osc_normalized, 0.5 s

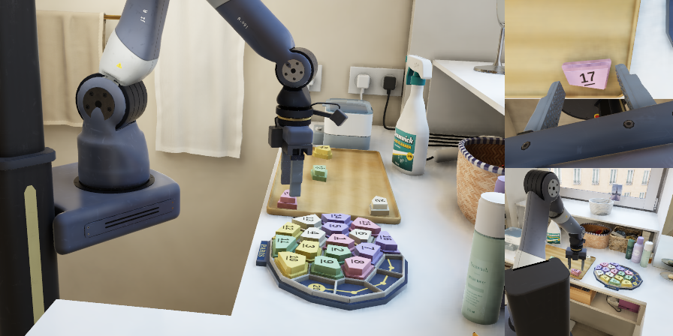R 240 -321 48, 1 0 -100, -61 -79 0, 62. Base. Camera -629 -1000 414, 71 64 -29, 68 -74 4

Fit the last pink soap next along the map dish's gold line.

[0.000, 0.002, -0.077, 0.000, 0.000, 0.000, -0.13, 0.000, 0.000, 0.000]
